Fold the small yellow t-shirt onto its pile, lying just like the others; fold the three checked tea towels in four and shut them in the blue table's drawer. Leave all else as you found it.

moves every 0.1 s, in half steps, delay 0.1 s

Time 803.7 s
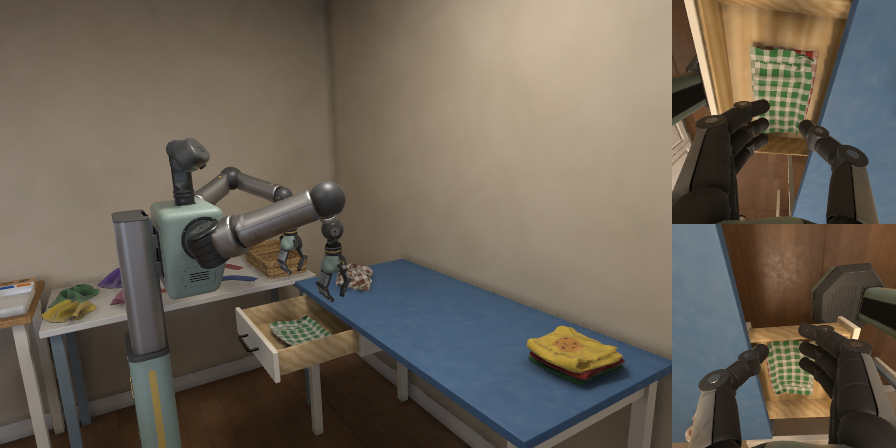C512 R497640612499600502412500452035t500473645i523525647m500526647r477525646e496546540 L453640691502600497588500548034t500527645i523475646m500475647r477474647e388545722

B515432508
B515432507
B514435507
B513437507
B513442507
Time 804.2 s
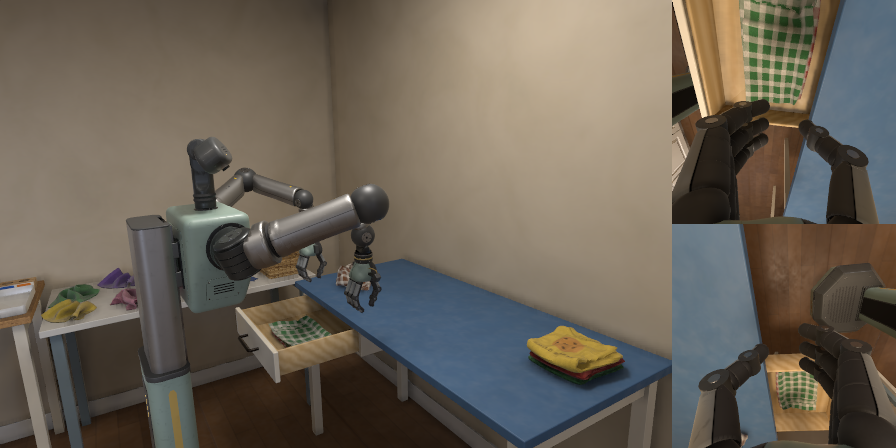C512 R520640588499600502413500450035t500473645i523525647m500526647r477525646e521546516 L475640665501600498586500550034t500527645i523475646m500475647r477474647e408545694

B511448506
B510455505
B508462504
B506470503
B504479502
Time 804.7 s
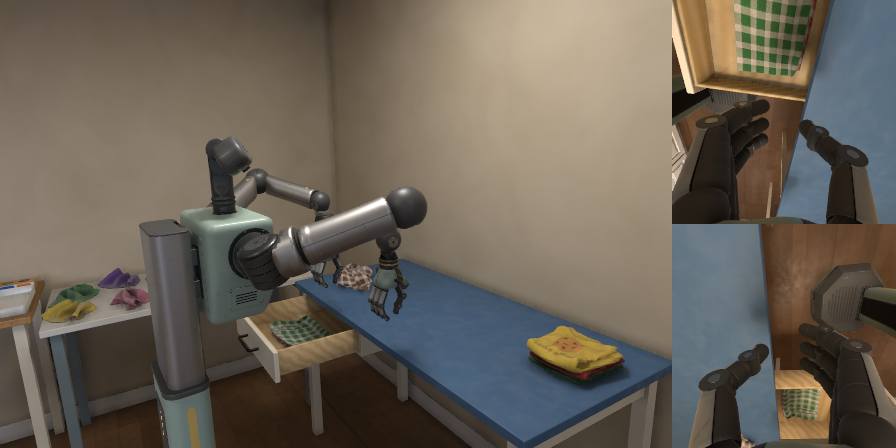C512 R537640571498600503414500448035t500473645i523525647m500526647r477525646e538546500 L490640648501600498585500552034t500527645i523475646m500475647r477474647e422545677

B502489501
B502497501
B506501500
B514501500
B521499500
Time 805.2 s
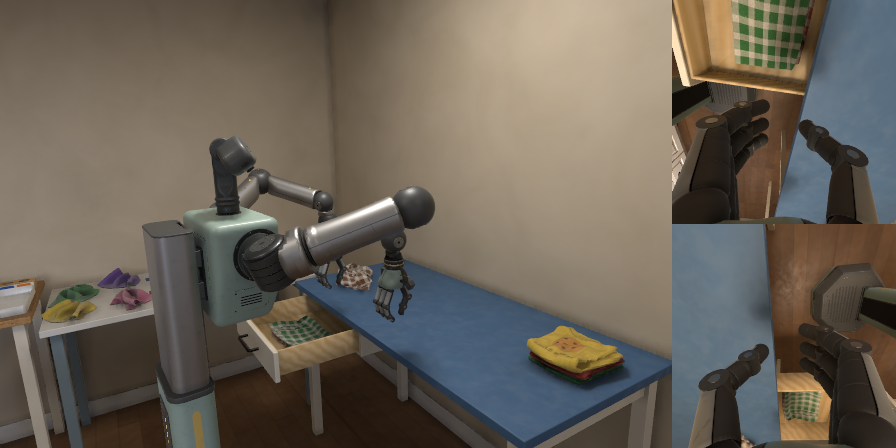C512 R538640572499600502415501448035t500473645i523525647m500526647r477525646e542546500 L491640649502600498585499552034t500527645i523475646m500475647r477474647e426545677

B528498500
L505500497 B534498500
B539499500
B544499500
B548499500
